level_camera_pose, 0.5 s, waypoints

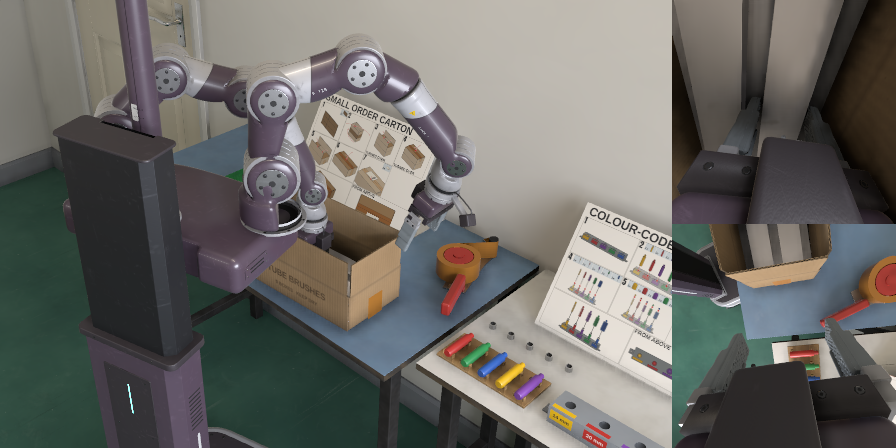R 176 983 1499, -27 93 23, 66 1 75, 94. L -50 1185 1649, -1 100 1, -67 0 -74, 55. Base. Camera 2014, 0 54 84, 100 0 0
R544746625473593523566501575094 L487796662499600501433500426055 B500500500

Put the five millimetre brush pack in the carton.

L489781664500600501433500426055
